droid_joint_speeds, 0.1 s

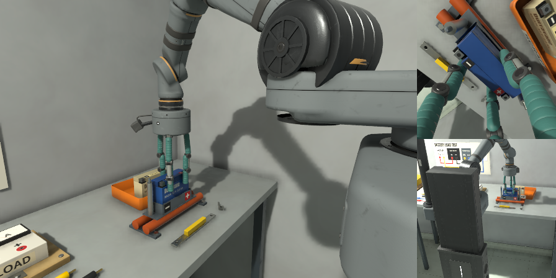R joints -13 37 49 94 -12 43 55, 586 -133 904, 0 -1 -100, 100 0 0, 56. Torso joints 826. Base. Camera 149 357 1167, 54 -82 -21, -84 -55 1

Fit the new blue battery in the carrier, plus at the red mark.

[0.01, -0.01, 0.06, -0.03, 0.00, -0.02, 0.00, 0.45, 0.000, 0.000, 0.000, 0.00]
